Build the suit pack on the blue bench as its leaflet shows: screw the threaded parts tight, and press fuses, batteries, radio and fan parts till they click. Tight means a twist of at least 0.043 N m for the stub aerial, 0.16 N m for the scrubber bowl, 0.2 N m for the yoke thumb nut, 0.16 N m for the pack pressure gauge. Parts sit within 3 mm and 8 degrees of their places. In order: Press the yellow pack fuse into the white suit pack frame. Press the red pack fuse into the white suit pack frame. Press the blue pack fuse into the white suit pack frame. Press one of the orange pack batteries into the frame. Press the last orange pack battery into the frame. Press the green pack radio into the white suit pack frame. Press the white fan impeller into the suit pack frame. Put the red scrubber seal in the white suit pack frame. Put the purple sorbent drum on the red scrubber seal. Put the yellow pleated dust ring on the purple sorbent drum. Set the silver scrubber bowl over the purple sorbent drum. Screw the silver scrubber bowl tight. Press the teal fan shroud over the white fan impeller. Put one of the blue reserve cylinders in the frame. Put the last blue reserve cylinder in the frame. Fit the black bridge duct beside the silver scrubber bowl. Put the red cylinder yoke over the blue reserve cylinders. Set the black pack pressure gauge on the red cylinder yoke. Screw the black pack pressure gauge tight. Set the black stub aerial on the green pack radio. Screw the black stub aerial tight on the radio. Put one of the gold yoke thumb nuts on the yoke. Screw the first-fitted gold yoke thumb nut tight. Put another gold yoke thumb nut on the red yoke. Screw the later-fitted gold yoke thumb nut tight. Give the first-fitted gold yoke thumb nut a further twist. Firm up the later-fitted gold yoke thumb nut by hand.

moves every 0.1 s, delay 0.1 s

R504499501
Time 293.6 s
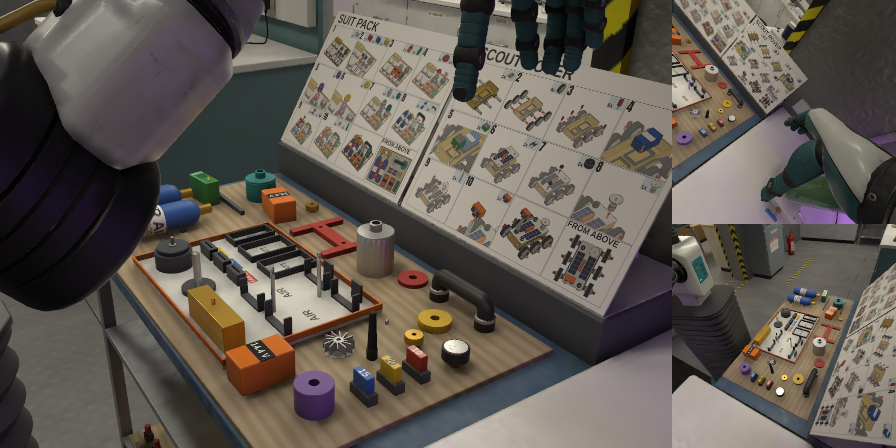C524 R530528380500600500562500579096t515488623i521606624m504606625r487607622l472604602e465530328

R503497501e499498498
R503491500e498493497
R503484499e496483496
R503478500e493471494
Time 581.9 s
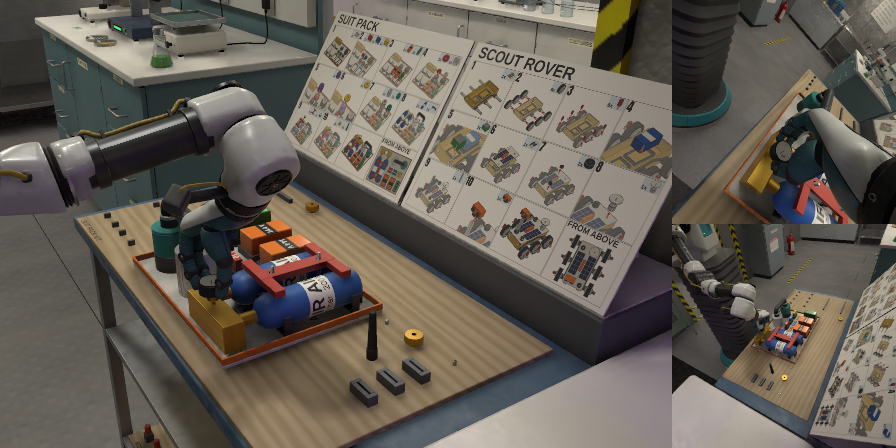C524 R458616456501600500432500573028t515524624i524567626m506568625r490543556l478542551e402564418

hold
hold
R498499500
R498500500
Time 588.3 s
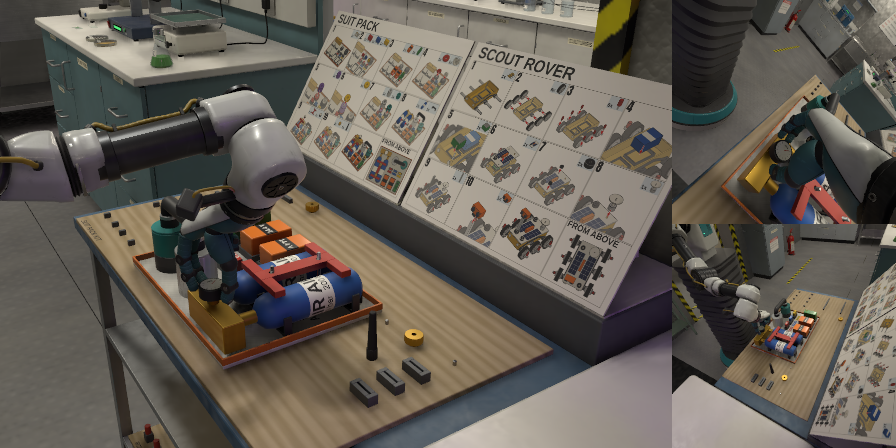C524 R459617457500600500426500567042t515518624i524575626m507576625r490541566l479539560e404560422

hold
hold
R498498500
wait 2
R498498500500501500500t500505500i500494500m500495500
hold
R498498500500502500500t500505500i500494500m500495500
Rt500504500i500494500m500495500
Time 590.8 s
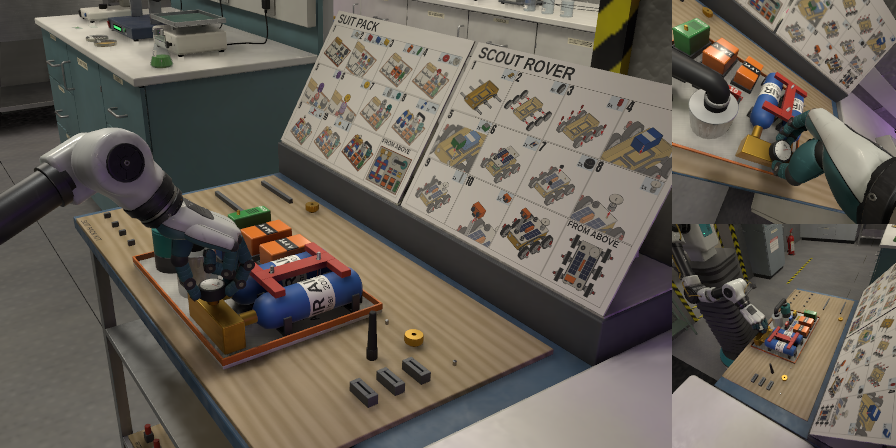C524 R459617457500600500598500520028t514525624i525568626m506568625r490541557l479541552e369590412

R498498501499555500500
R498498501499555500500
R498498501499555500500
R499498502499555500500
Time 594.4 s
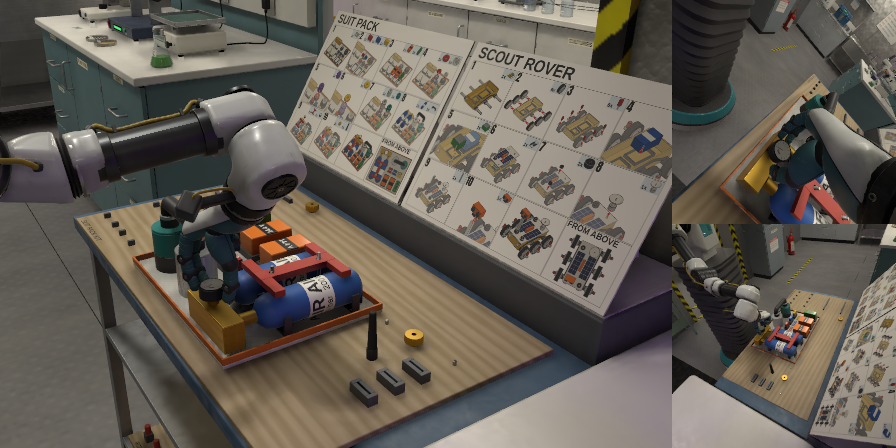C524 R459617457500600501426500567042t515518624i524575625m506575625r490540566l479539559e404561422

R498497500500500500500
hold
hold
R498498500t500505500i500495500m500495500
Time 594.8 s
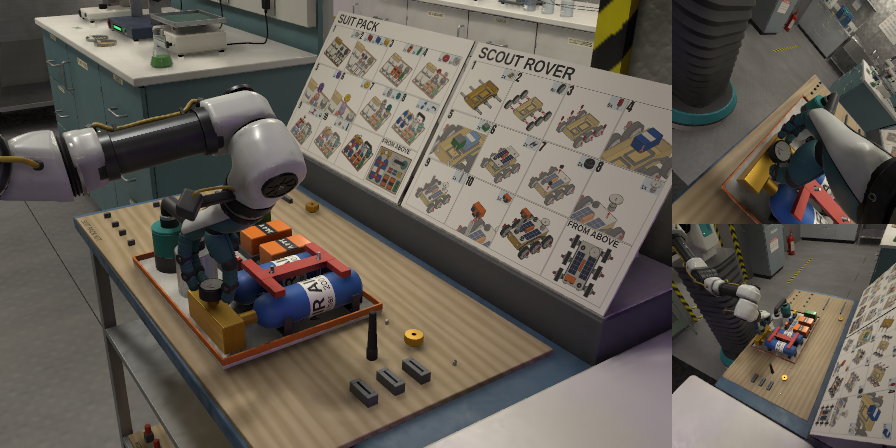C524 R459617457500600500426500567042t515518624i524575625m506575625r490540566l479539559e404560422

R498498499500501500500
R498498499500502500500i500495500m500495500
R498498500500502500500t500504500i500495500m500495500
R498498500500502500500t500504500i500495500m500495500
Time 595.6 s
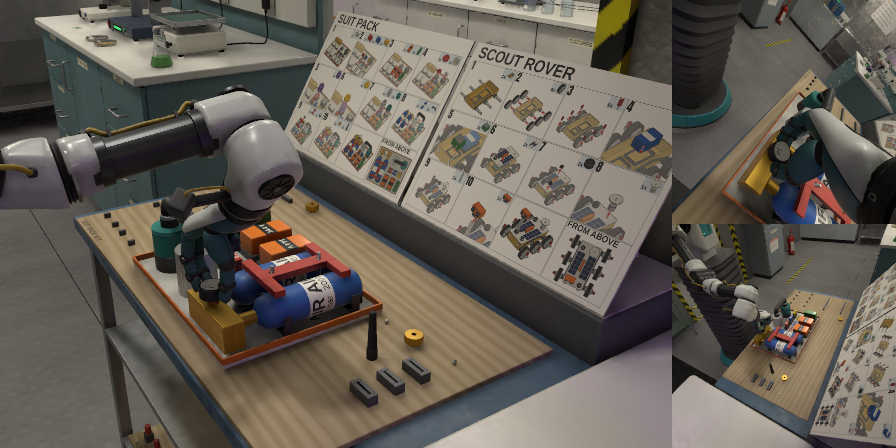C524 R459617457500600500435500576031t515522624i524568626m506567626r490540566l479539559e402564418

R498498499500547500500t502519495r500500497
R498498500500550500500t503519495i498488497m500490496r500500497l501501497
R497498501501551500500
R497498501501551499500r500500497l500500498
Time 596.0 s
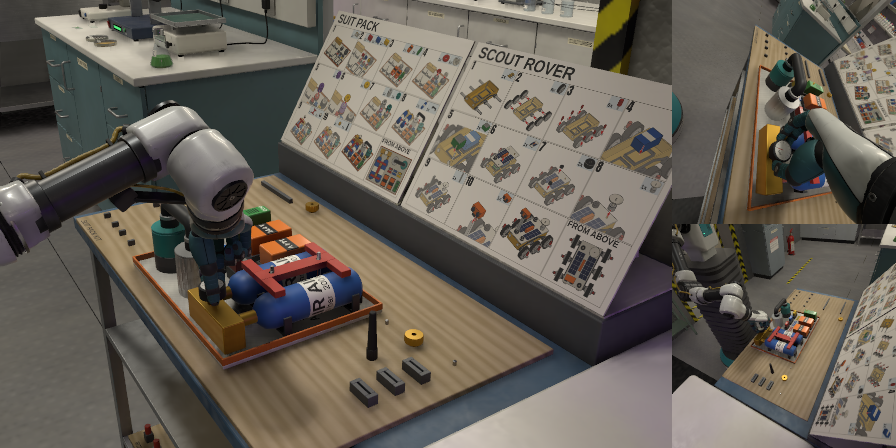C524 R459617457500600499495501600028t513525624i524568625m506568625r490540562l479539556e392575398

R498498501500550499500t504519495r500500497l500500498
R498498501500550500500
R498498501500551500500t505519495i499489497r500501497l500501498
R498498501500552499500
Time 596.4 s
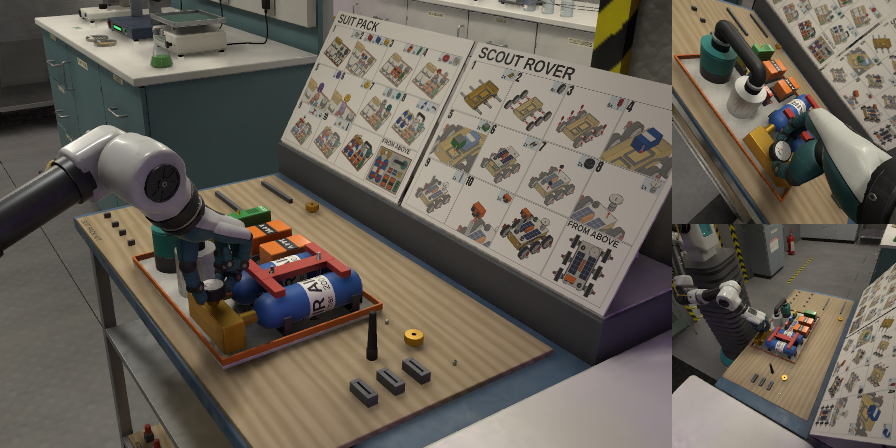C524 R459617457499600500564501577028t513524624i524568625m507568625r490540559l479540553e379584394

R498498501500553499500
R498498501499555499500r500501499l500501499
R498498501499555500500
R498498502499556500500
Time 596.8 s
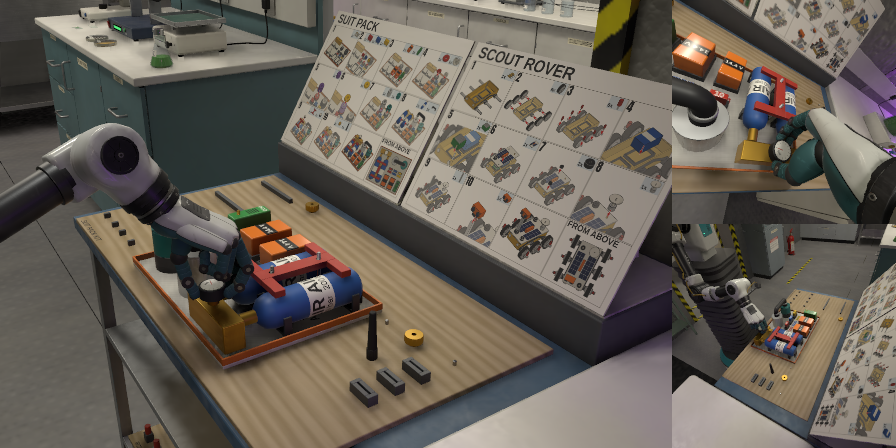C524 R459617456500600501599500511028t514524624i525568625m507568625r490541557l478541552e369590411

R498498502499555500500m499490497r499502499
R498498502499555500500
R499498502499555500500
R499498502499554500500
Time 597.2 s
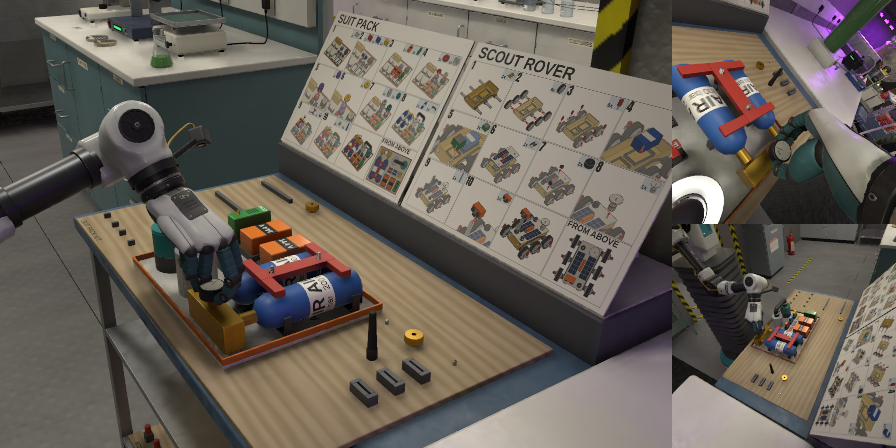C524 R458617457500600501576501435028t514524624i524568625m506567625r490543556l478542551e372585431

R498497501499540500500
hold
R499497501500504500500
hold
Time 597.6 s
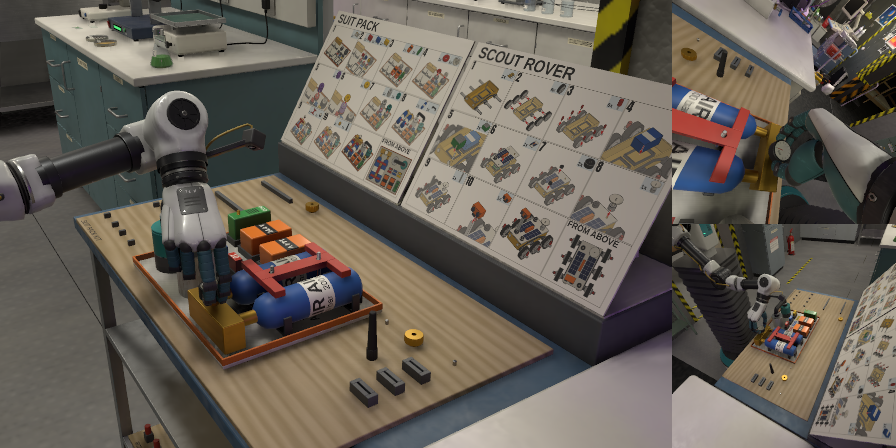C524 R458617457500600500531500405028t514524624i524568625m506567625r490543556l478542551e380576441

Rt505518496i498490498m500491497
Rt502508499i499496499m500496499
R499498501500499500500t500499500i500501500m500501500
R499498501t500497500i500502500m500502500
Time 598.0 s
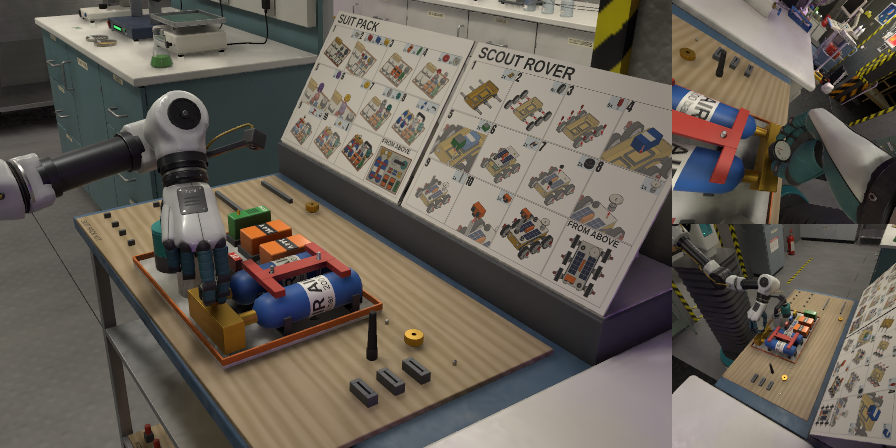C524 R458617457500600500531500405029t514524624i524568626m506568625r490543556l478542551e380576442

R499498501500498500500t500496500i500504500m500504500
R499498501500482500500t500494500i500506500m500507500r500499502l500499502
R498499500500461500500t501497500m500507499r500498506l500499503
R497498499500449500500m500504499r500499504l501497504
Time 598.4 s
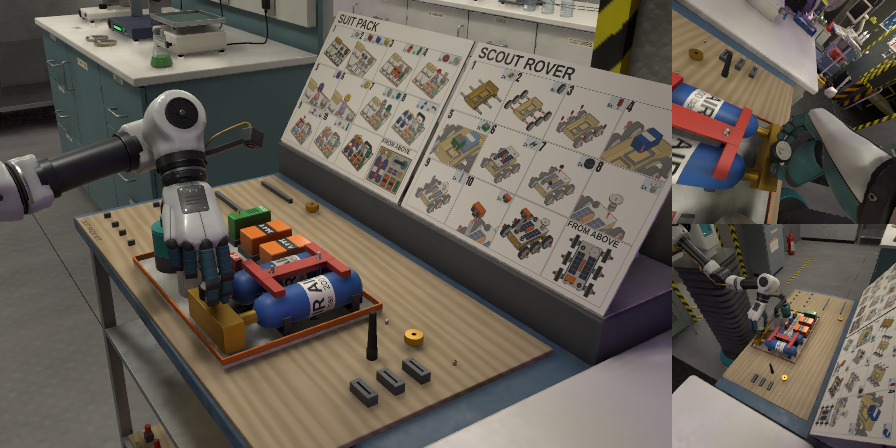C524 R459617457500600500542500409038t514520624i524573626m506573626r490543556l478541552e379578440

R498497498500446500500m500501500r501497504l501499505
R499498499500446499500i499500500m500499500r500498504
R499499500500446499500r500498503l500500503
R499499501500445500500m500499500r500500502
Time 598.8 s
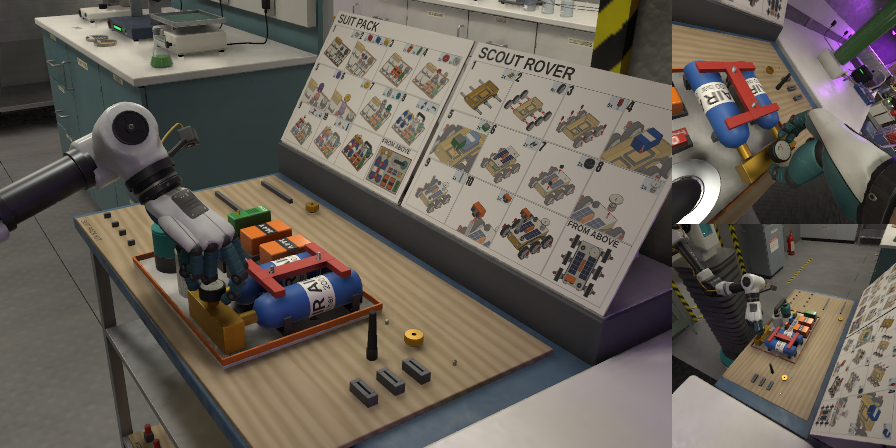C524 R458617457499600500593500464043t515518624i524576626m506576625r490539562l479539557e369589425

R499498501501445500500r500501502l500500501
R499498501501445500500l501500501
R499498500501447500500
R499498500501449501500r500500501
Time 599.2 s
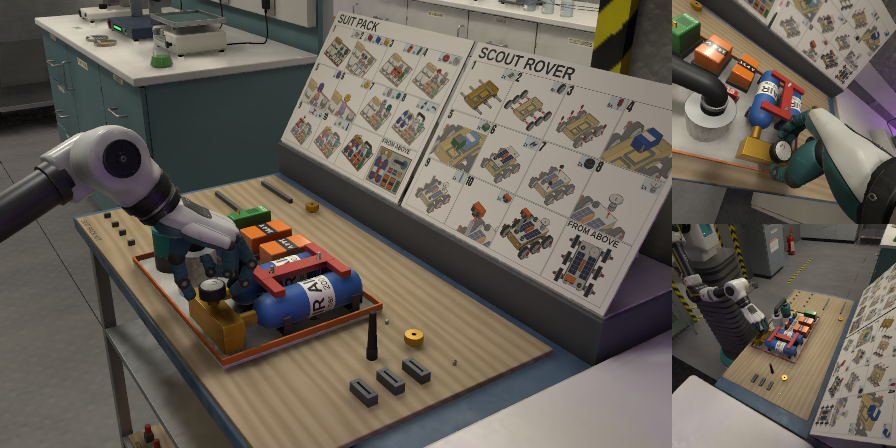C524 R458617457501600499586500551042t515518624i523576626m506575625r490540565l479539559e375587399

R499498500501450501500
R499498501501450501500
R500498500501450501500
R500498500501450501500
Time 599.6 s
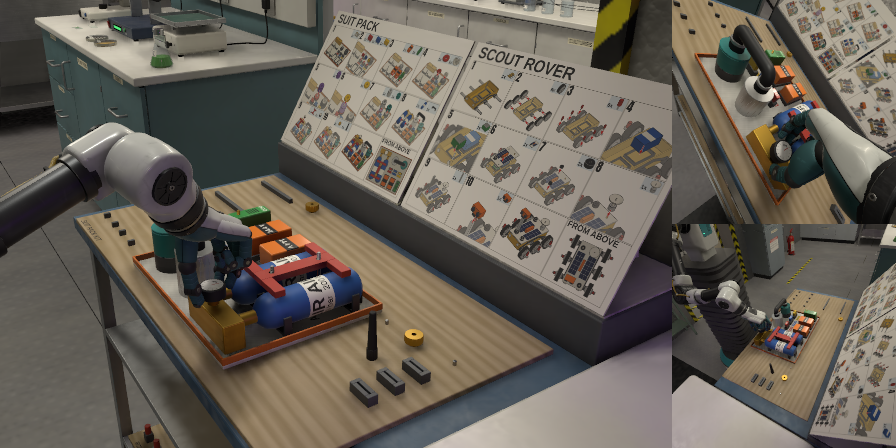C524 R458617457501600499537501593042t515518624i523576626m506575625r490540566l479539559e384580393

R500498500500450501500
R499498501500450501500
R499497501500454501500
R498497501500459501500
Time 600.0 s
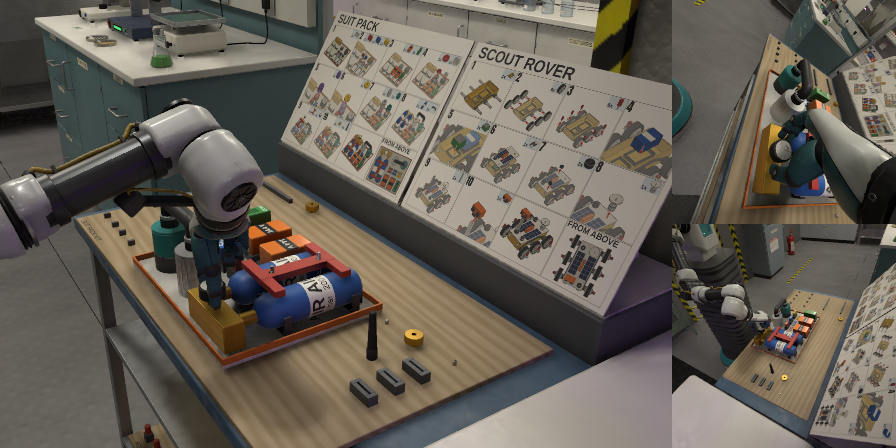C524 R459617457501600500466501594042t515518624i523576626m506575625r490540566l479539559e396571406

R497497500500466501500
R497496500500480501500
R497496500
hold
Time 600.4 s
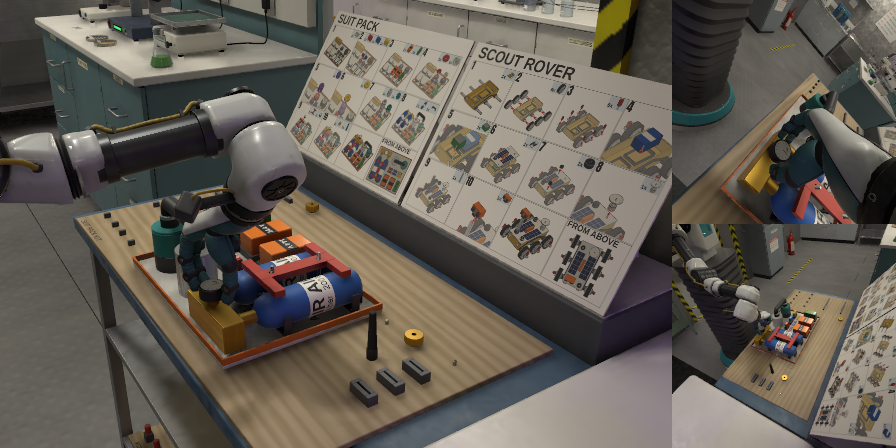C524 R459617457500600501426499568042t515518624i523576626m506575625r490540566l479539559e404560422

hold
hold
Rt500502500i500497500m500498500
R498498500500501499500t500505500i500495500m500495500
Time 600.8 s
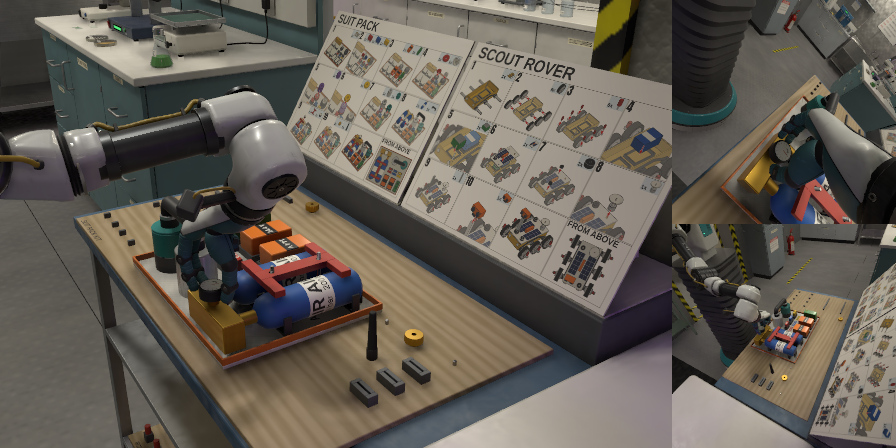C524 R459617457500600500426499567042t515518624i523576626m506575625r490540566l479539559e404560422

R498498500500502499500i500495500
R498498499500502500500t500504500i500494500m500495500
Rt500499500i500494500m500495500
R498498500500504500500i500494500m500495500
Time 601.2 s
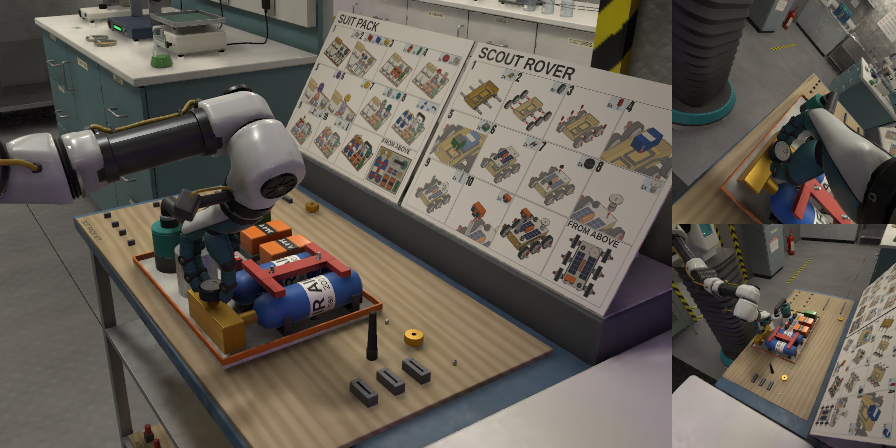C524 R459617457500600500427500569032t515522624i523569626m506570625r490540566l479539559e403561421

R499499500499518500500t500501500i500498500m501500500
R499499499499532500500t501510499i499495499m500498499r500501499l500500499
R499499498500541499500t501517496i499492497m500494497r500500497l500500497
R498498499501547499500t502520495i498489497m499491497
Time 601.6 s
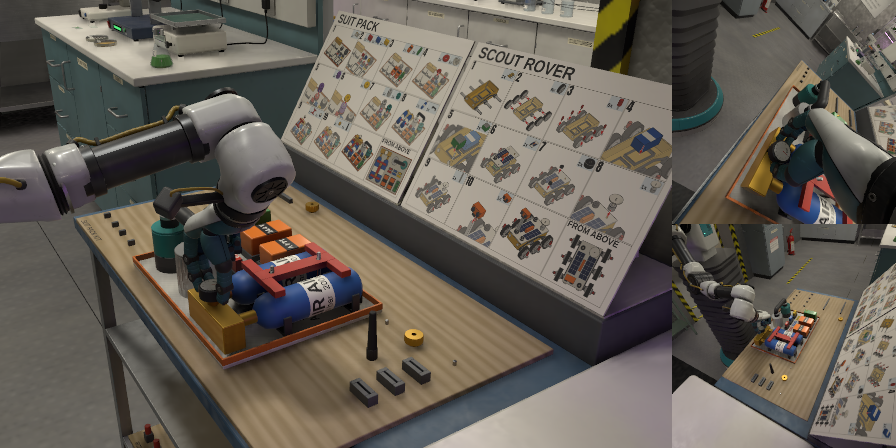C524 R459617457500600499446501584031t514522624i524568626m507568625r490540566l479539559e400567413

R498498500501551500500i498488496r500500497l501500497
R498498500501551500500t503519495i498487496m499489496r500500497l501501498
R498498501500550499500r500500497l501501498
R498498501500550499500r500500497l500500498
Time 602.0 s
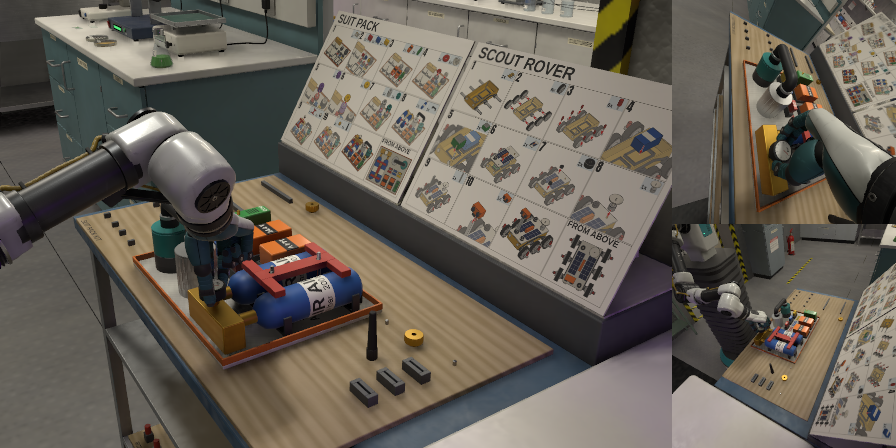C524 R459617457500600499523501597028t514525624i524568625m506568625r490540561l479540555e385579393

R498498501501550499500t504519495m500490497r500500497l500500498
R498498500501551499500
R498498500500552500500r500501498l500501498
R498498501499554500500
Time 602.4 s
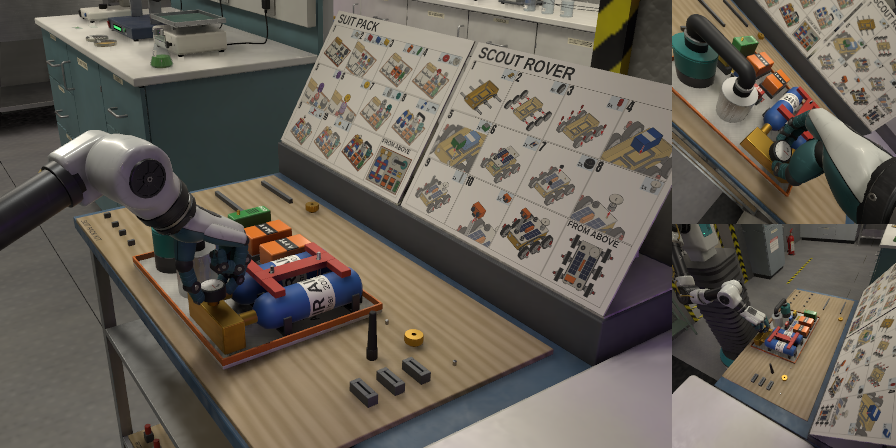C524 R459617457500600500577500564028t514524624i524568625m506568625r490540559l479540553e376586397

R498498501499555500500
R498498501499555499500r499501499l500501499
R498498501499555499500
R498498501499556500500
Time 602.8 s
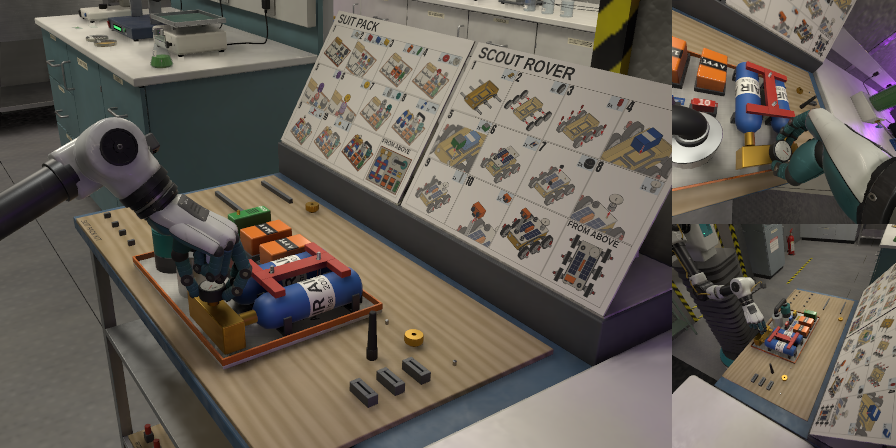C524 R459617457499600500600501491028t514524624i524568625m506567625r490541557l479541552e369590417

R498498501499555500500r500502499
R498498501499555500500
R498498501500554500500
R498497501499539500500
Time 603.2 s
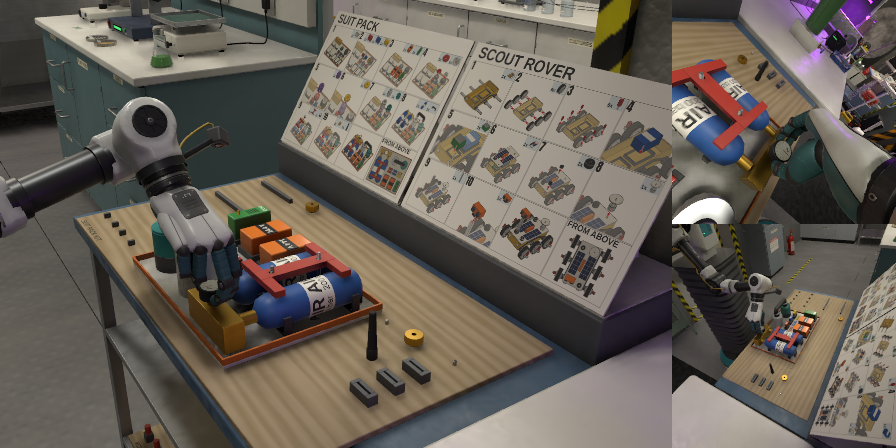C524 R458617457500600500562501421028t514524624i524568625m506567625r490543556l478542551e375583435

R498497501499518500500
hold
hold
Rt502513497i499492498m500493498
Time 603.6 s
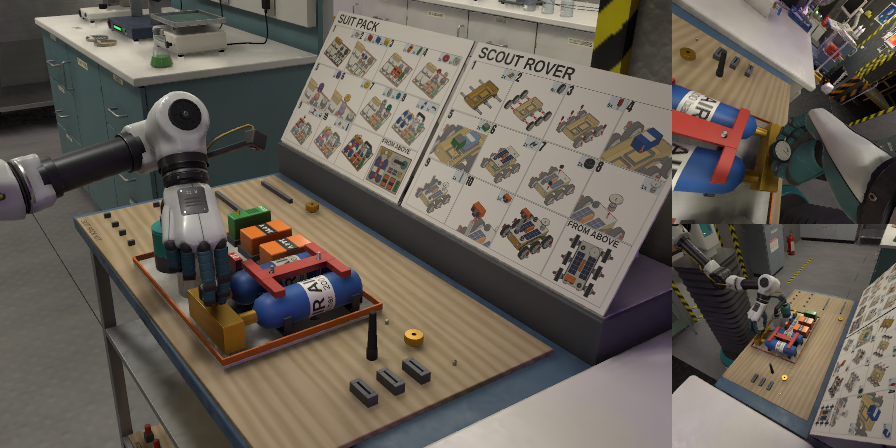C524 R458617457500600500531500405028t514524624i524568625m506567625r490543556l478542551e380576441

R499497501500499500500t500503500i500498500m500498500
R499497501500498500500t500498500i500501500m500502500
R499498501500495500500t500496500i500503500m500503500
R499498501500477500500t500494499i500506499m500507499r500500501l500500501
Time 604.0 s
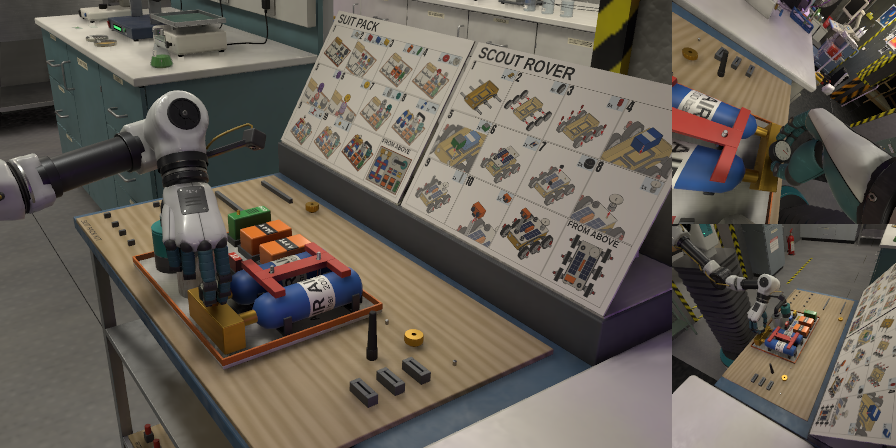C524 R458617457500600500533500406032t514523624i524570626m506569626r490543556l478542551e380576441

R498498500500457500500t500495500i499507499m500507499r500497503l500498504
R498499499500447499500t500498500i500504500r500498506l500499503
R499498498500446499500m500501500r500499504l501498505
R498498499500445500500r500500503l500500503
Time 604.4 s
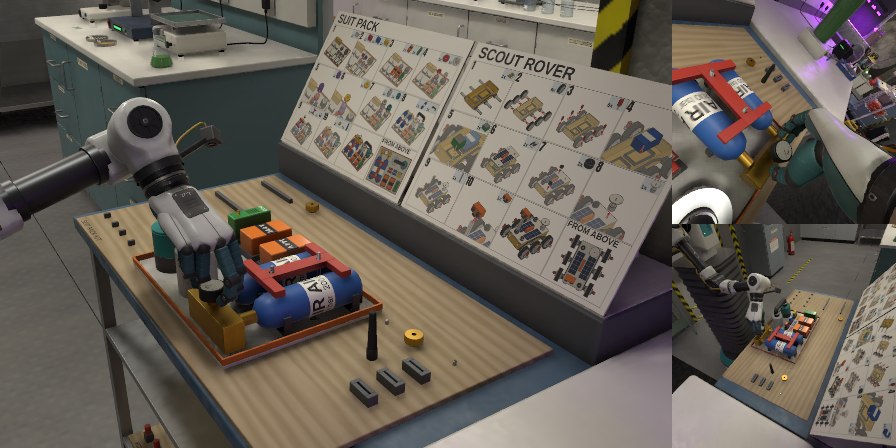C524 R458617457500600500582500442043t514518624i524576625m506577625r490541560l478540554e372585432

R499498500500444500500t501500500i500499500r500500502l500500503
R499499501501445500500r500500502l500500502
R499499500501445500500r500500502
R499498500501446500500r500500502l501500501
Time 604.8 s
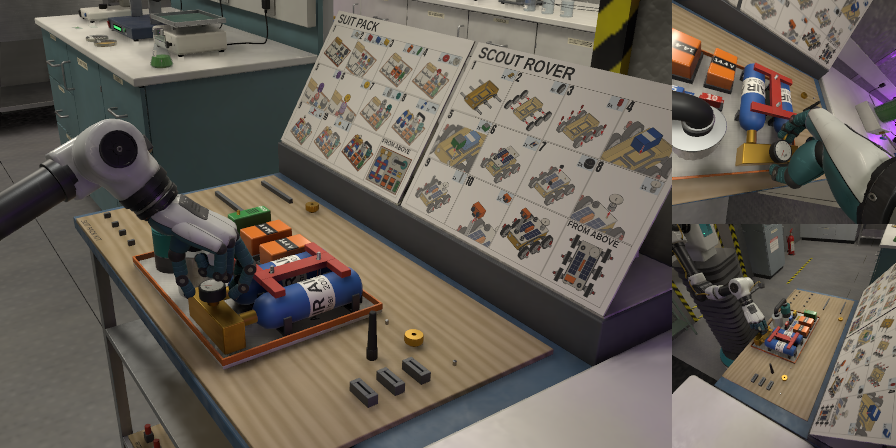C524 R458617457500600499598500520042t515518624i524575625m506576625r490541563l478540558e369590413

R499498500501448500500r500500502l501500501
R499498501501449500500
R499499500501450501500
R499498500501451501500
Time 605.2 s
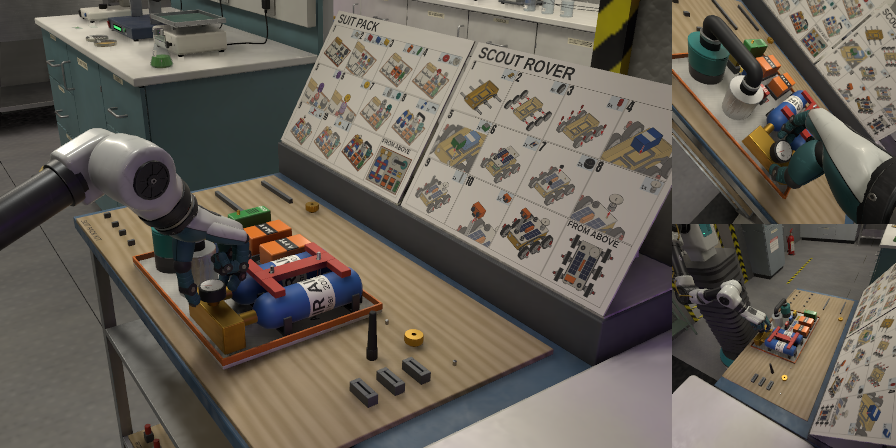C524 R458617457501600499548501588042t515518624i524575625m506576625r490541565l479540559e382582393

R500497500501451501500
R500497501500449501500
R500498500500449501500
R499498501500451501500
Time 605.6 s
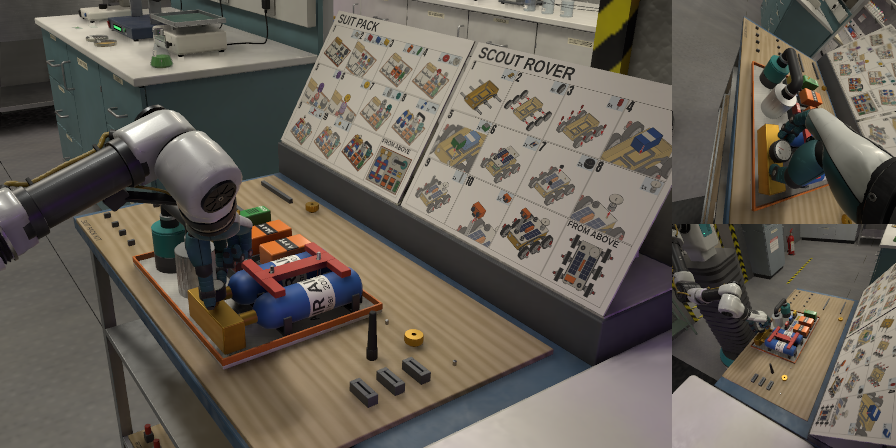C524 R459618457501600499477501597042t515518624i524575625m506576625r490541565l479540559e394573402

R498497501500456501500
R498497501500460501500
R497497500500470501500
hold
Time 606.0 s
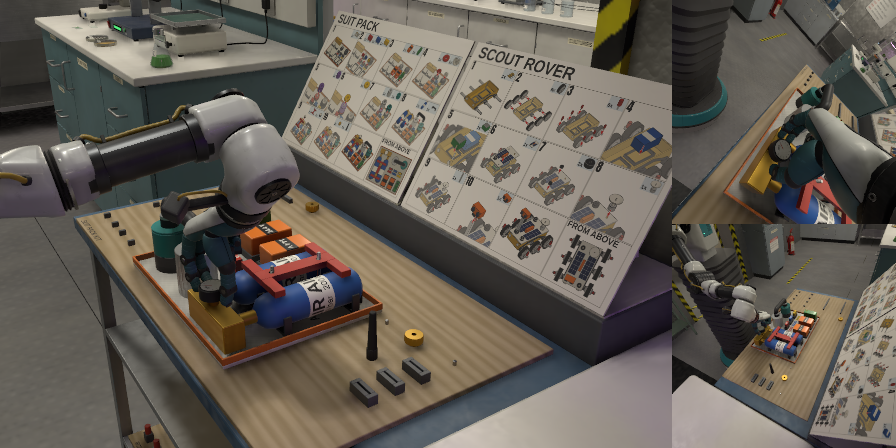C524 R459617457501600501431500572042t515518624i524575625m506576625r490541565l479540559e402564418

R497497499499496500500
hold
hold
R498498500500501500500t500504500i500495500m501496500
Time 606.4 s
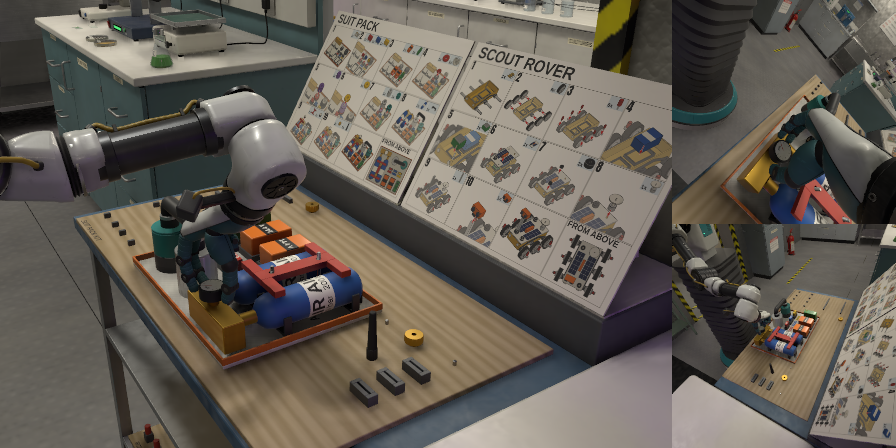C524 R459617457500600500425500567042t515518624i524575625m506576625r490541565l479540559e404560422

R498498501500502500500
R498498500500502500500t500504500i500495500m500496500
R498498500500502500500t500504500i500495500m500496500
Ri500495500m500496500
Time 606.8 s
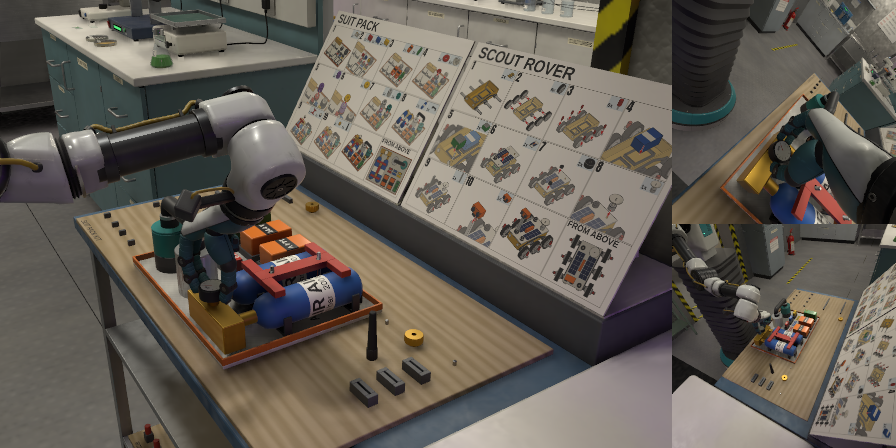C524 R459617457500600500427500568034t515522624i524570625m506571625r490541565l479540559e403561422

R498498500500504500500t500499500i500499500m500496500
R498498499500517500500m500496500
R499498499500531500500m500498500
R498498499500540500500t501508499i499494499m500497499
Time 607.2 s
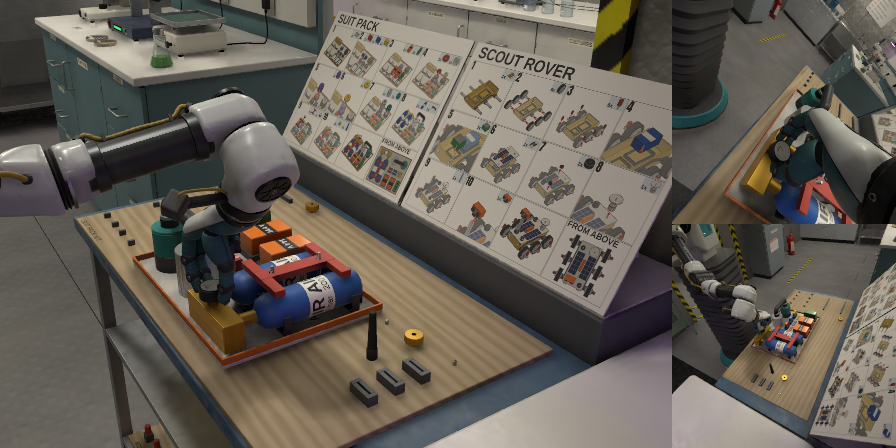C524 R459617457500600500445500584033t515521624i524569626m507568626r490541565l479540559e400567413

R498498499500546500500t501516497i498491498m499494497r500500497l500500498
R498498499500550500500t502521495i498488497m499490496
R499498500501551499500r500500497l501500497
R499498500501550499500r500500497
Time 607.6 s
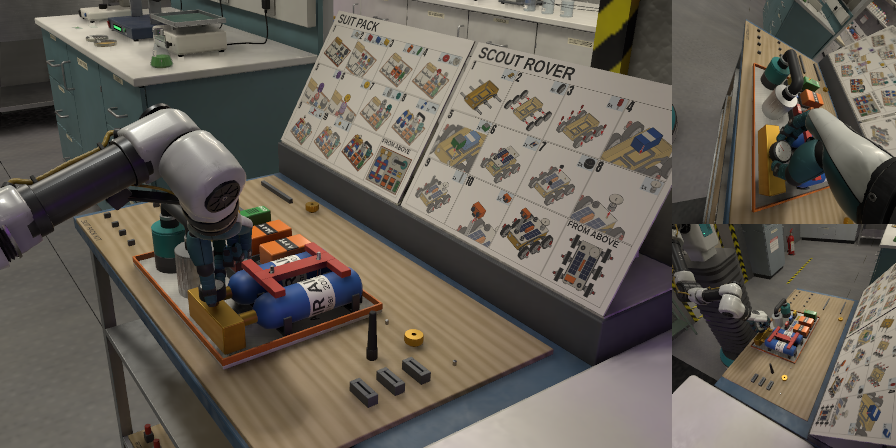C524 R458617457500600499503501600029t514524624i524568626m506568625r490541563l479540557e392575398

R498498501500550499500l501500498
R498498501500550499500r500500497l500500498
R499498501500551499500l500500498
R499498500500552500500r500501497l500500498
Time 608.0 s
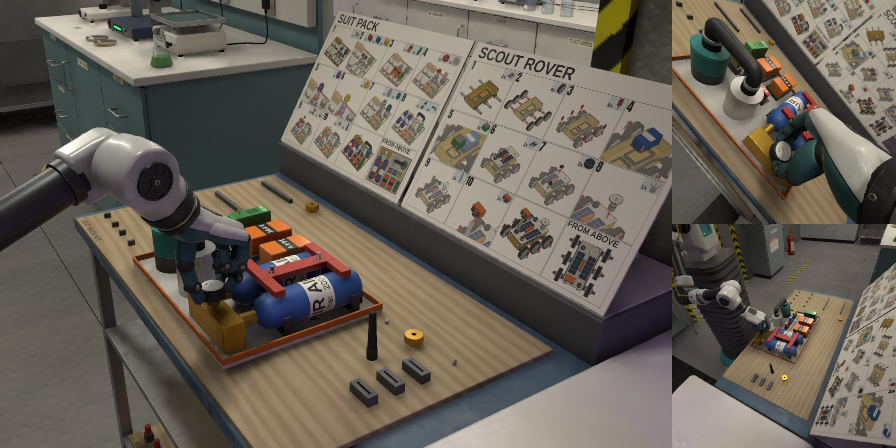C524 R458617457500600500569500572029t514524624i524568626m506568625r490541560l479540555e379583394

R498498500500553500500
R498498500499554499500r500501498l500501498
R498498500498555500500
R498498501499555500500
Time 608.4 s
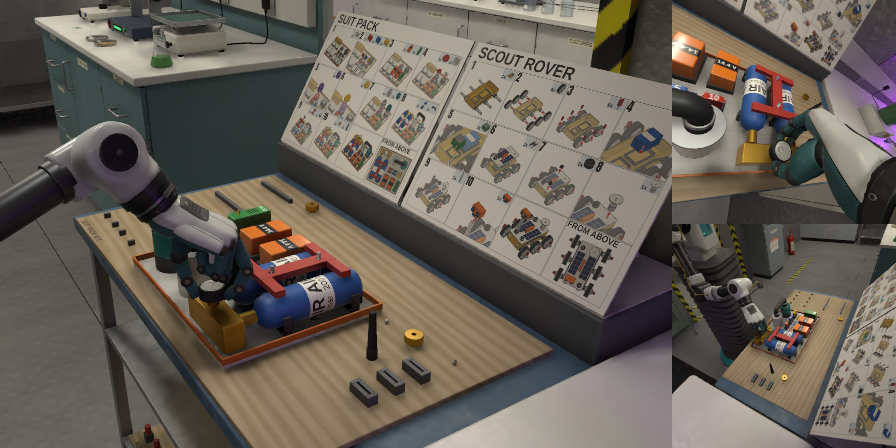C524 R459617457499600501600501492029t515524624i524568626m506568625r490542557l479541552e369590417

R498498501499555500500i498488497r499501499l500501499
R498498500499555500500
R498498501499555500500
R498498501499555500500
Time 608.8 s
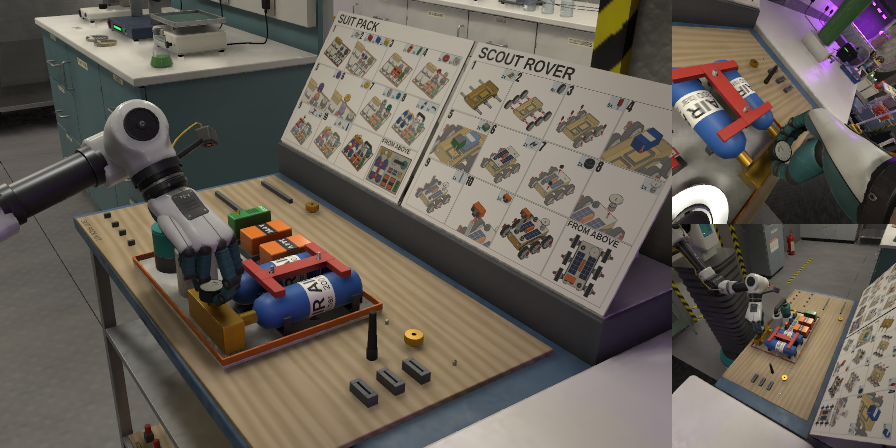C524 R459617457500600501571501430029t515524624i524568626m506568625r490542556l478541551e372586431

R498498501499541501500
R498497500499520501500
hold
hold
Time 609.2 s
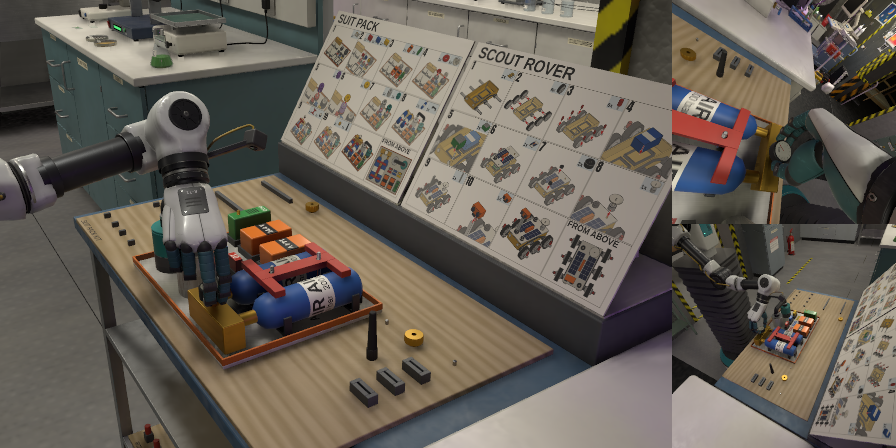C524 R459617457500600500531500405029t515524624i524568626m506568625r490542556l478542551e380576441

R498498501500499500500t501513497i499492498m500493498
Rt500504499i500498499m500498499
R498498501500498500500t500499500i500501500m500501500
R498498501500495500500t500496500i500503500m500503500
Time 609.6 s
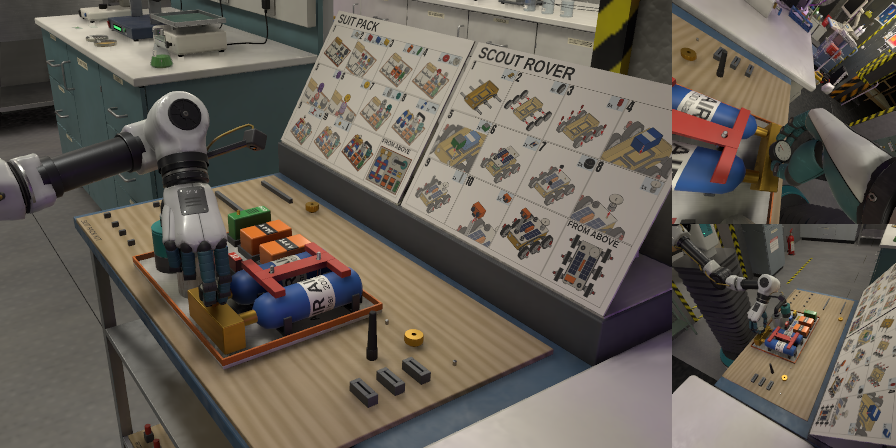C524 R459617457500600500531500405030t515524624i524569626m506569625r490542556l478542551e380576442

R498498500500478500500t500494500i500506500m500505500
R499498500500461500500i499507500m500506500r500498503l500499504
R499498499500453500500t500498501i499505500r500498506l500499503
R499498499500451499500i500501500m500502500l501498506
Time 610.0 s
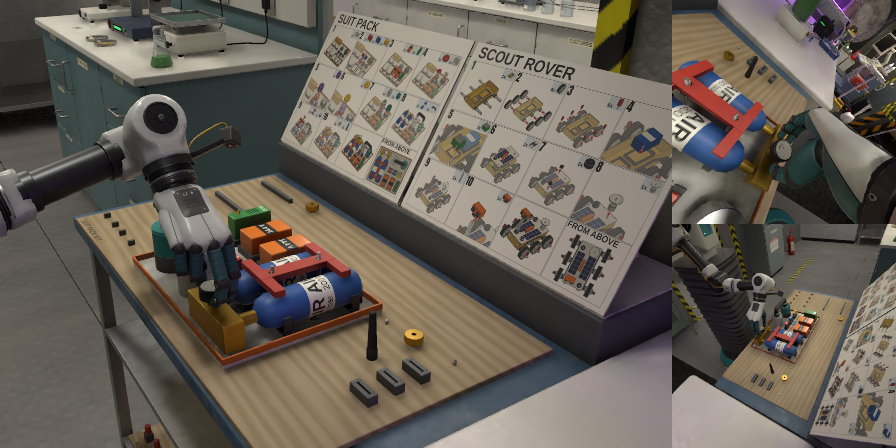C524 R458617457499600500565500424042t515518624i524576626m506575625r490541558l478541553e375582437

R498499500500450499500r500500502l501499504
R498499500500451500500r500500502l500500503
R499498500500450500500r500500502l500500502
R499498500501450500500
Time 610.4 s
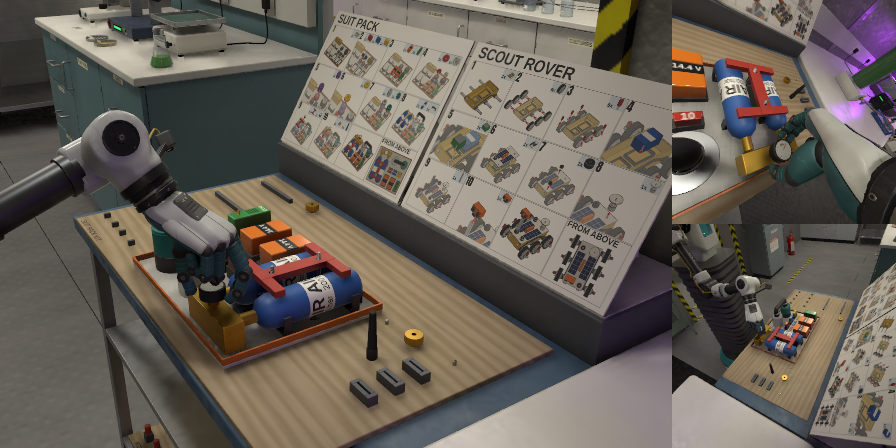C524 R458617457500600499599500488042t515518625i524576626m506576625r490540563l478540558e368590421

R499498501501451500500r500500502
R499498501501451500500r500500502l501500501
R499499500501451500500r500500502
R499499500501451501500
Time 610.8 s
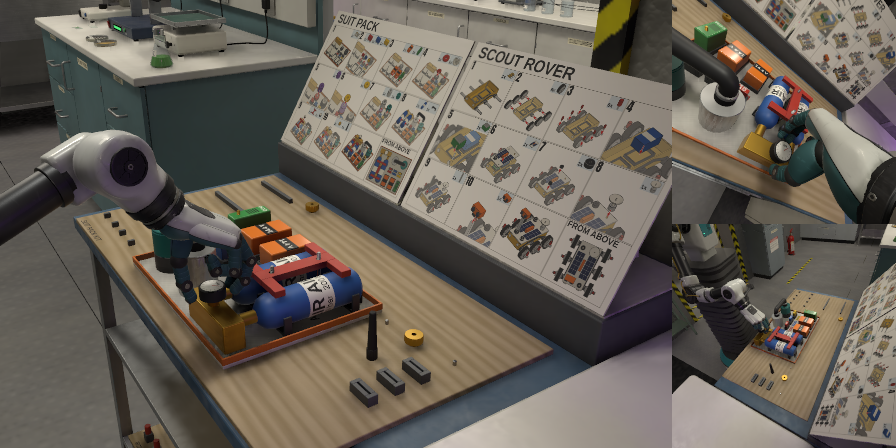C524 R458617457501600499582500557042t515518625i524576626m506576625r490540565l479539559e373588402

R499499500500451501500
R500497500501454501500
R500497500501471501500
R499497501501489501500
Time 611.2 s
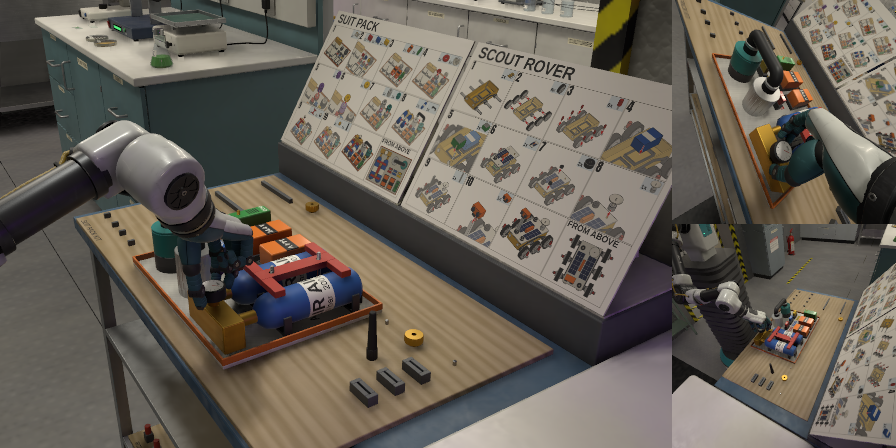C524 R458617457501600500528500596042t515518625i524576626m506576625r490540566l479539560e385580393

hold
hold
hold
hold
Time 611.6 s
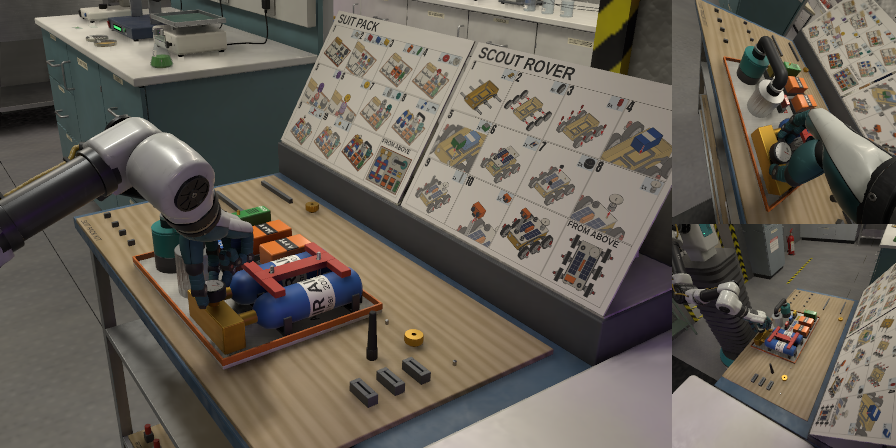C524 R458617457500600500524500597042t515518625i524576626m506576625r490540566l479539560e387578393

R500499499
hold
R500499500
hold
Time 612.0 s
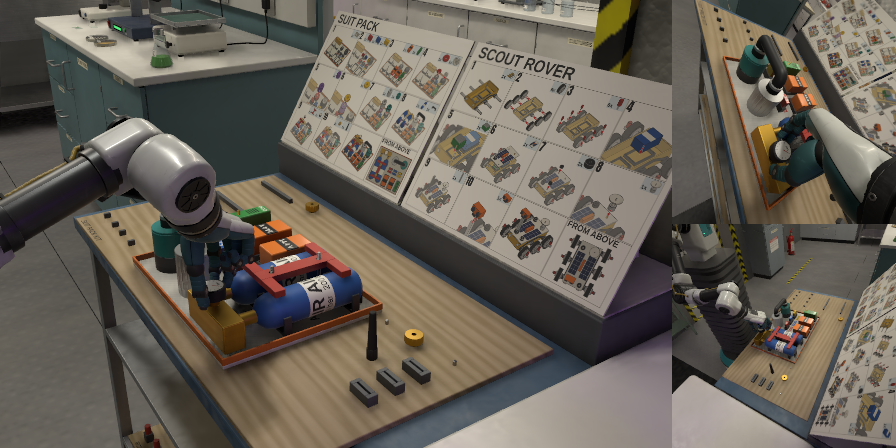C524 R459617457500600500524500597042t515518625i524576626m506576625r490540566l479539560e387578393

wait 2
Rt500507500i500494500m500495500
R498499500500501500500
R498499500500502500500t500507500i500493500m501495500
Rt500502500i500493500m501495500
